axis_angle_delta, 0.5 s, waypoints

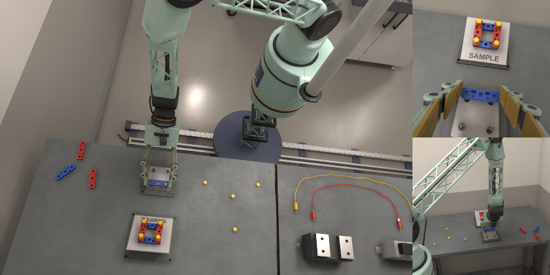R 525 561 75, 0 66 -75, 100 0 0, 81. Base. Camera 443 903 1226, -7 -43 -90, -99 -8 12

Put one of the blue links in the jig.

position: 0.0 0.0 -2.2; rotation: -0.05 -0.91 -0.40 0.1; gripper: 7.1
